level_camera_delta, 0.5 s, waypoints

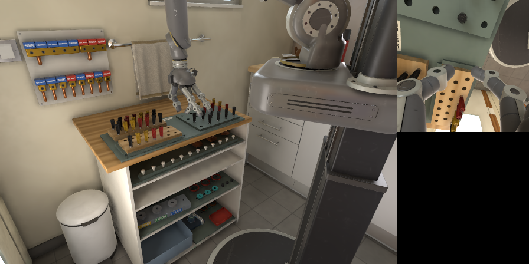R -65 368 956, 4 100 -4, 76 -5 -65, 26, tips 0 -26 176, 30 124 157, 0 23 178, -30 124 157. Base. Camera 485, 0 45 89, 100 -1 0

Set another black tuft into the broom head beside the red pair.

R548516562500494500501t500500500i500500500m500500500r500500500 B500500500
